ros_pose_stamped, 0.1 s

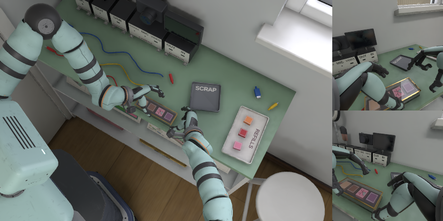R 550 -70 855, -17 58 -80, 96 29 0, 47, tips 12 -1 104, 13 79 105, 5 37 62. L 523 17 869, 18 -56 -81, -96 -30 0, 70, tips 13 2 105, 18 -81 105, 4 -81 105. Camera 245 -338 1989, 24 26 -93, 74 -67 0
right_pose: {position: {x: 0.5500, y: -0.0702, z: 0.8548}, orientation: {x: -0.562, y: -0.764, z: -0.190, w: 0.254}}
right_gripper: {position: 0.0465}
right_thumb: {thumb_x: 0.0123, thumb_y: -0.0012, thumb_z: 0.1042}
right_index: {index_x: 0.0130, index_y: 0.0794, index_z: 0.1055}
right_middle: {middle_x: 0.0054, middle_y: 0.0365, middle_z: 0.0623}
left_pose: {position: {x: 0.5234, y: 0.0171, z: 0.8685}, orientation: {x: 0.765, y: -0.565, z: 0.250, w: 0.182}}
left_gripper: {position: 0.0699}
left_thumb: {thumb_x: 0.0127, thumb_y: 0.0019, thumb_z: 0.1046}
left_index: {index_x: 0.0177, index_y: -0.0806, index_z: 0.1054}
left_middle: {middle_x: 0.0035, middle_y: -0.0808, middle_z: 0.1052}

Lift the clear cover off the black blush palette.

right_pose: {position: {x: 0.5494, y: -0.0663, z: 0.8514}, orientation: {x: -0.562, y: -0.763, z: -0.191, w: 0.254}}
right_gripper: {position: 0.0464}
right_thumb: {thumb_x: 0.0122, thumb_y: -0.0011, thumb_z: 0.1042}
right_index: {index_x: 0.0125, index_y: 0.0799, index_z: 0.1048}
right_middle: {middle_x: 0.0053, middle_y: 0.0368, middle_z: 0.0629}
left_pose: {position: {x: 0.5239, y: 0.0130, z: 0.8651}, orientation: {x: 0.765, y: -0.565, z: 0.250, w: 0.182}}
left_gripper: {position: 0.0702}
left_thumb: {thumb_x: 0.0129, thumb_y: 0.0023, thumb_z: 0.1044}
left_index: {index_x: 0.0177, index_y: -0.0807, index_z: 0.1054}
left_middle: {middle_x: 0.0035, middle_y: -0.0809, middle_z: 0.1052}
